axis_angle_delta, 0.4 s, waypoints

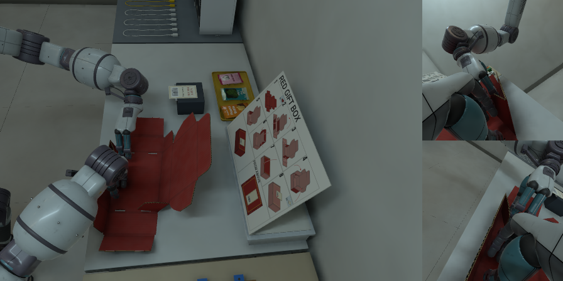R 630 -71 27, -3 -19 -98, 13 97 -19, 25, tips 21 35 153, 30 81 154, 6 81 154. L 653 76 35, -5 -41 -91, 9 91 -41, 29, tips 22 -32 154, 29 -81 155, 5 -81 154. Base. Camera 800 -626 953, 14 62 -77, 99 -13 8

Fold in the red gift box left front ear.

right position: -0.1 0.0 -1.2; rotation: -1.00 0.07 -0.01 1.1; gripper: 3.6; thumb: 0.0 0.0 0.0; index: 0.1 2.2 0.3; middle: 0.0 0.0 0.0
left position: 2.0 1.8 5.3; rotation: 1.00 -0.09 0.00 16.7; gripper: 3.3; thumb: -0.1 0.1 -0.1; index: 0.1 0.1 -0.1; middle: 0.0 0.1 0.0
base: 0.0 0.0 0.0
